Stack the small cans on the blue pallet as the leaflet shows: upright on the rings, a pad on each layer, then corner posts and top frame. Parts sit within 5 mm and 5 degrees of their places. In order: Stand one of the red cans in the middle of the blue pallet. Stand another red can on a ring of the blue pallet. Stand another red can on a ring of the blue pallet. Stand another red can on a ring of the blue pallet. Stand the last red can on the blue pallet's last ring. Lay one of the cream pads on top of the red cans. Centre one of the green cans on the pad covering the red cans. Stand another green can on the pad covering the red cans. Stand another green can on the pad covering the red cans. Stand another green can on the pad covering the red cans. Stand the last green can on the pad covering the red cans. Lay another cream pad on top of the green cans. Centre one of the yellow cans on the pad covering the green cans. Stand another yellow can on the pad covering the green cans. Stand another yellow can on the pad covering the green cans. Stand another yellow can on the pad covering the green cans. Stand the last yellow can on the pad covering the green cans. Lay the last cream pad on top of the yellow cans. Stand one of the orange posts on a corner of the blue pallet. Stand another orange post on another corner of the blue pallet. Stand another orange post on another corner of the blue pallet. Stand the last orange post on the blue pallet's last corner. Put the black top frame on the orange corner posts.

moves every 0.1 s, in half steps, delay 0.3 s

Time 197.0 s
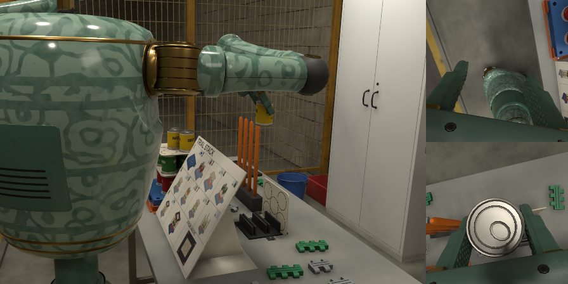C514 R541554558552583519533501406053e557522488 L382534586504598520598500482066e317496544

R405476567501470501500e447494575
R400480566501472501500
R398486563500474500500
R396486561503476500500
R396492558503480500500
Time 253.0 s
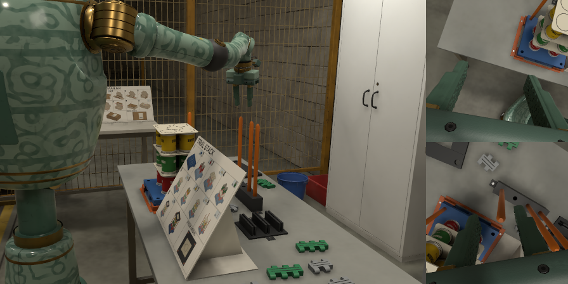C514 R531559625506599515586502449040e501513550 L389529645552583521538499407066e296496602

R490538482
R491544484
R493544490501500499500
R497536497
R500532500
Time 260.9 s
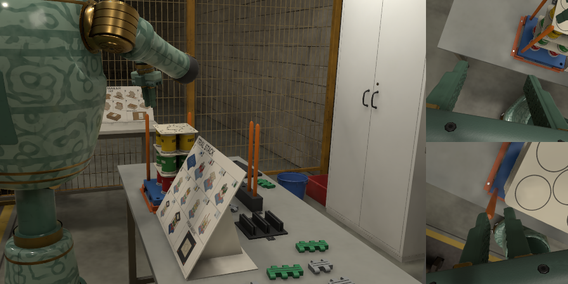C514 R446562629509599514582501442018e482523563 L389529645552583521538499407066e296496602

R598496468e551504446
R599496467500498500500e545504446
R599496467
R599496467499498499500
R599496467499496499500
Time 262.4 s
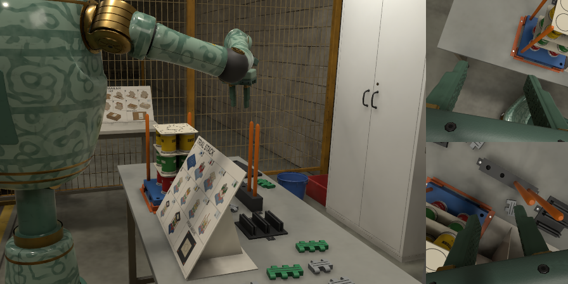C514 R529558604507599515585502448040e514519525 L389529644552583521538499407066e296496602

hold
hold
R499498499
hold
R496510493
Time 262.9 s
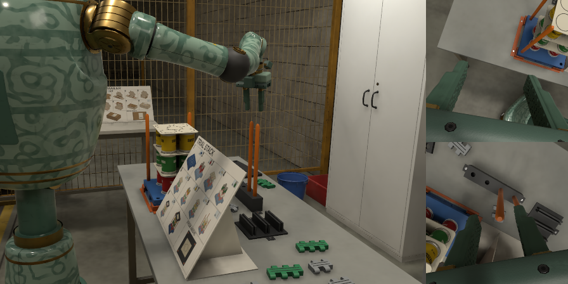C514 R539560601507599514586501448040e515519524 L389529644552583521538499407066e296496602

R492524488503500500500
R491536487
R492544488
R495544491
R497538497
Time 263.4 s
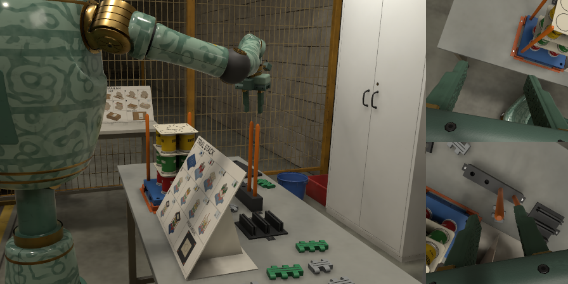C514 R538563600508599515586501448040e515520522 L389529645552583521538499407066e296496602

R499532499
R500530500501500499500
R500524500
R499516499
R499508499
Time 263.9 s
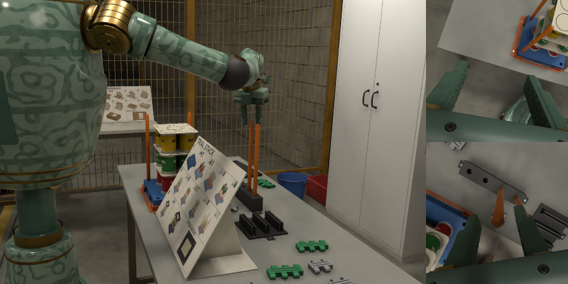C514 R537574598508598516586502448040e514524519 L389529645552583521538499407066e296496602

hold
hold
R500500500500500500460
hold
hold
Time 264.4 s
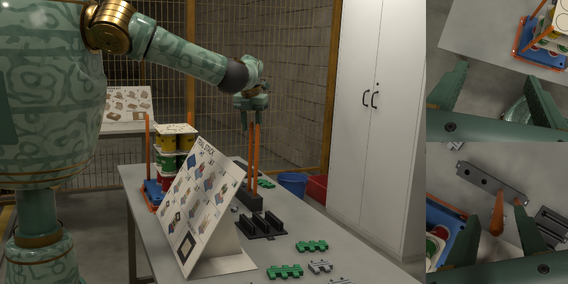C514 R537578598508598516586502448040e514525519 L389529644552583521538500407066e296496602

R499498499
hold
R499482499
R500460500
R500434500
R499410499
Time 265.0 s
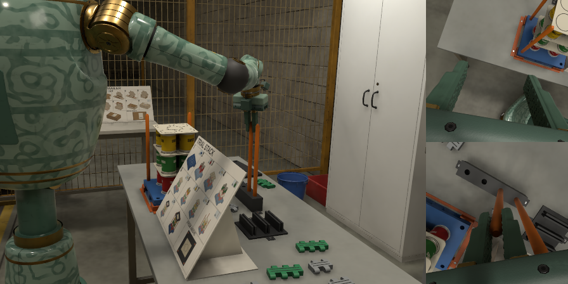C514 R537578598508598516586501448013e514525519 L389529644552583521538499407066e296496602

R496396496
R492392494
R485392489
R477394486
R471398483500502500500
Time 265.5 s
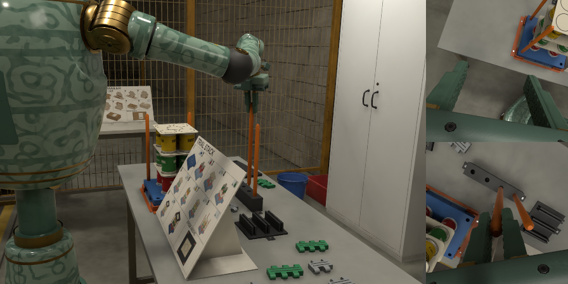C514 R536558598508598516586501448013e516518519 L389529645552583521538500407066e296496602

R465398483499506501500
R460400480499510501500
R453404478500512500500
R446408476500514500500e503432492 Le501500501
R440412476499514501500e499422490 Le500498500
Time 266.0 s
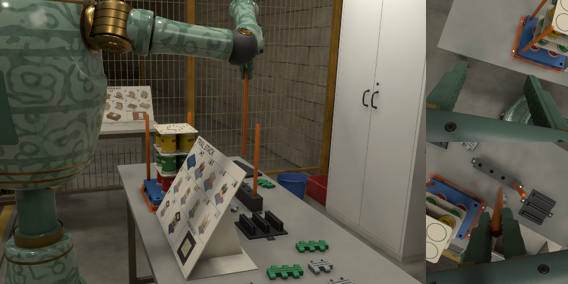C514 R530530594508598516585502447013e519505519 L389529644552583521538500407066e296496602

R432418475499514501500e496422487
R423426475499514501500e492426491
R412440477500516503500e488428492
R403456480500516503500e483430493
R398478482500516500500e482440500
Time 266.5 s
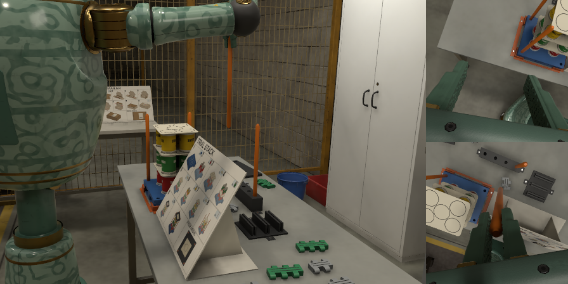C514 R514505587510598514577501437013e519486517 L389529644552583521538499407066e296496602

R396504486500516500500e482458513
R400530491499516501500
R410552495499514501500
R419570500499514501500
R429580502500514503500
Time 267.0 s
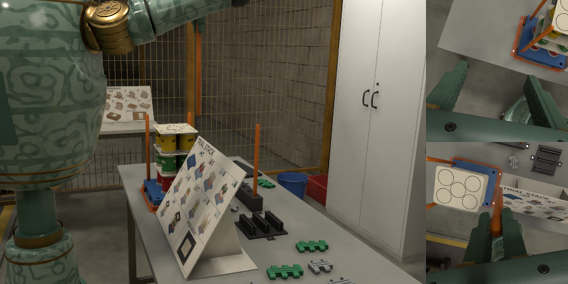C514 R488497582512598513567501426013e515470517 L389529644552583521538500407066e296496602

R439590504500512503500
R449594503500510503500
R456598505500508500500
R464602505
R470606506
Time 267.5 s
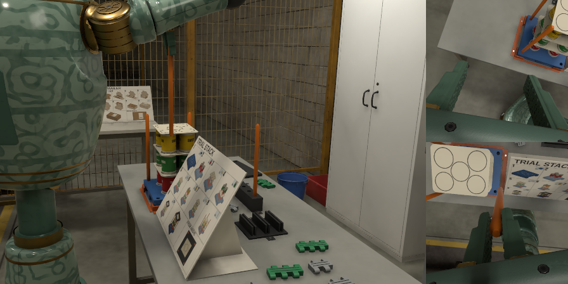C514 R467516582513599510556501417013e512472528 L389529644552583521538500407066e296496602

R476604503500500503500e498570531
R483602502e497568524
R487596501
R492576500
R496550498
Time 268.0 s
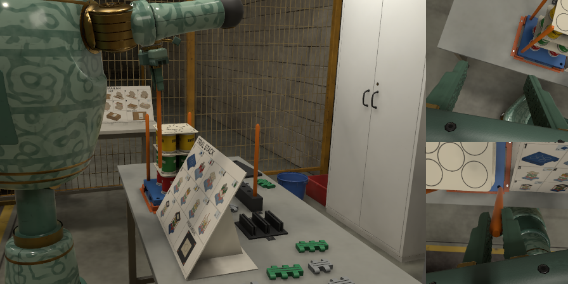C514 R458545584513599509553500415013e511486539 L389529645552583521538499407066e296496602

R499526499
R499508499
hold
hold
hold
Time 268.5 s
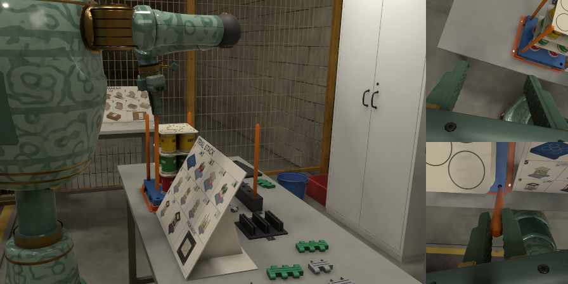C514 R456562584513599509553501415013e510496541 L389529645552583521538500407066e296496602

hold
R501516501500500500509
R503532503
R503538500
R501538499
R500536500
R499532499500500500509
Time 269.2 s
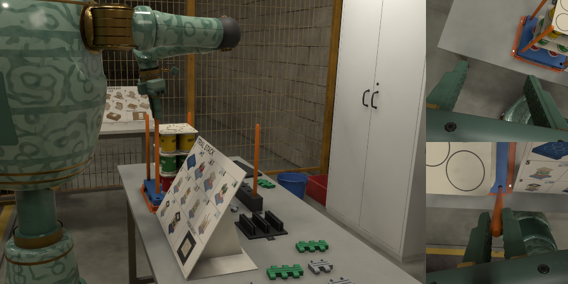C514 R456566585513599509553501415014e510499542 L389529644552583521538500407066e296496602

R499526499
R500522500
R500516500
R500510500
hold
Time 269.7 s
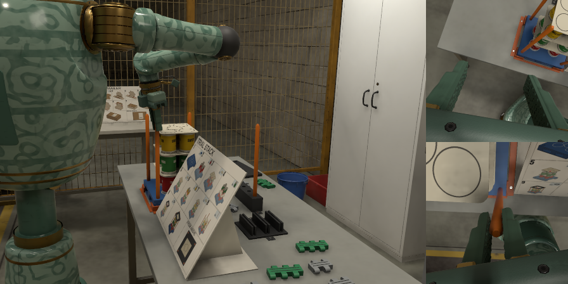C514 R456576585513599509553501415014e509505542 L389529644552583521538500407066e296496602

R500500497
hold
hold
R500500500500500500510
R500500500500500500504
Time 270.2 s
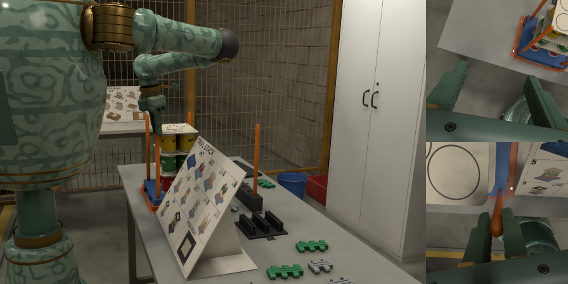C514 R456579585513599509553501415014e509506542 L389529644552583521538500407066e296496602

hold
R499500499
R499496499
R499480499
R501458499
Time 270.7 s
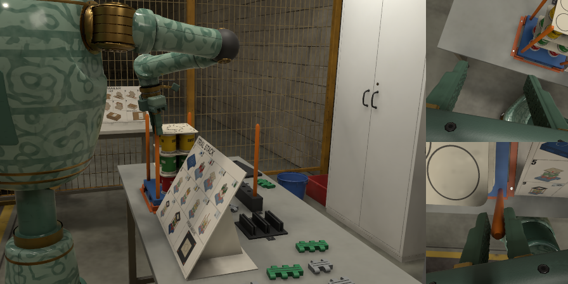C514 R457579585513599509553501415018e509506542 L389529644552583521538499407066e296496602

R501432499
R504416499
R524418500
R548430500500504500500
R575448500500510500500
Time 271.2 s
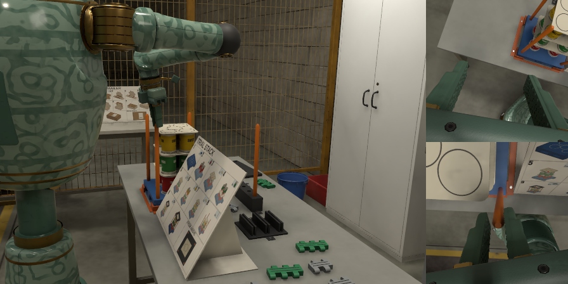C514 R457570585513599509553501415018e510501542 L389529645552583521538499407066e296496602

R594464499500514500522
R602476500500518500500
R603486498499520499500
R603492498499522499500
R605496500500522500500
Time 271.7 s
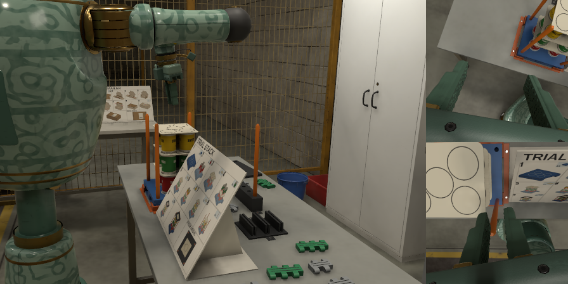C514 R472553585513599509548502412020e516493528 L389529644552583521538499407066e296496602

R605500500501522499500
R605504500501524499500
R602508500500524500500
R603510501499522499500
R603514501500522497500
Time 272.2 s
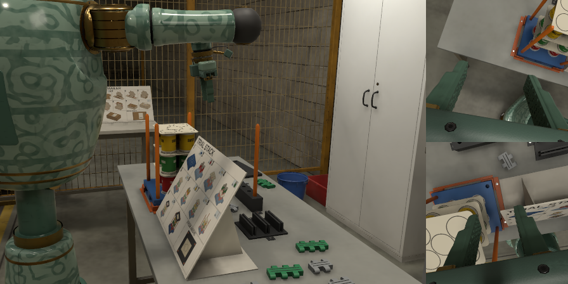C514 R502551585514599506528502404040e520494514 L389529644552583521538499407066e296496602

R600516501501520499500
R595520501501518499500e500500508
R586522500500516497500
R558522502500510497500
R528522501
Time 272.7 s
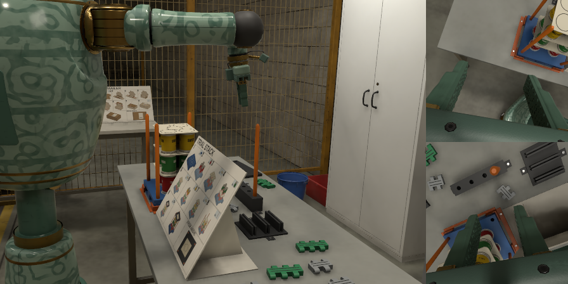C514 R531554585514599503508502400040e521496511 L389529645552583521538500407066e296496602

R510512502501502499500
hold
R499500499
R499500499
hold
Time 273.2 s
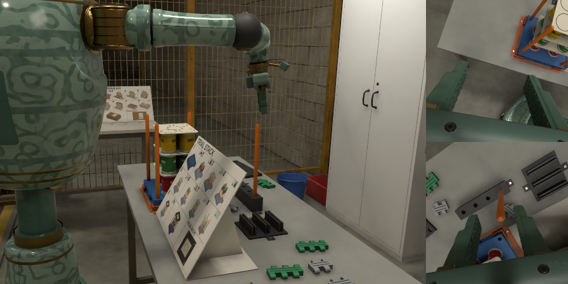C514 R545560586515599502499502400040e520497514 L389529645552583521538499407066e296496602

hold
R499500501
hold
hold
hold
R490512498
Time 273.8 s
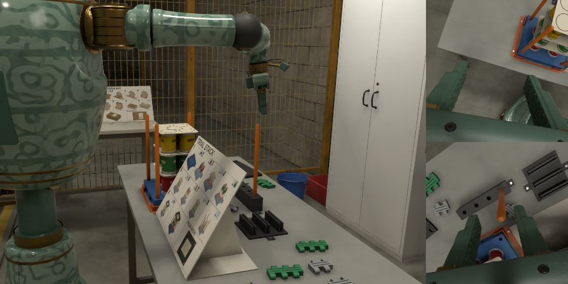C514 R545560586515599502499502400040e520497514 L389529644552583521538500407066e296496602

R483528499500500497500
R485540498
R485546498
R490544498
R499536499
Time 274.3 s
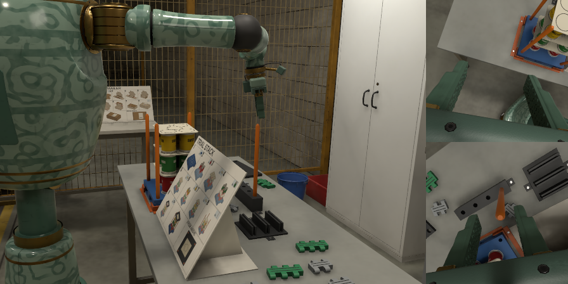C514 R542564586516599502499502400040e520498514 L389529644552583521538500407066e296496602

R500532500
R500528500
R499522499
R499516499
hold
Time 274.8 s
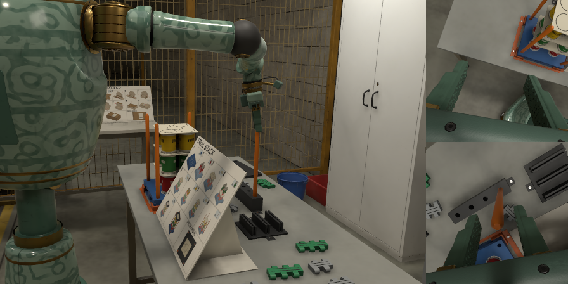C514 R541575586516599502499502400040e520502516 L389529644552583521538500407066e296496602

hold
hold
R501498499500500500460
hold
R499500499
hold
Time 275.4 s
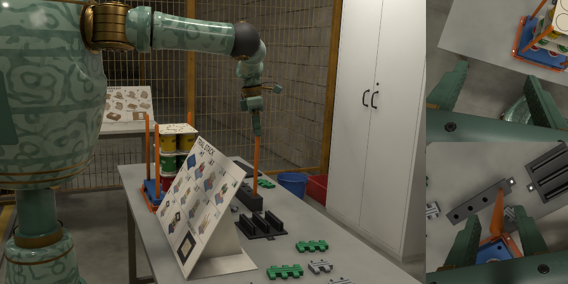C514 R541578586516599502499502400040e520503516 L389529644552583521538500407066e296496602

hold
R500500500
R500490500
R500474500
R500450500
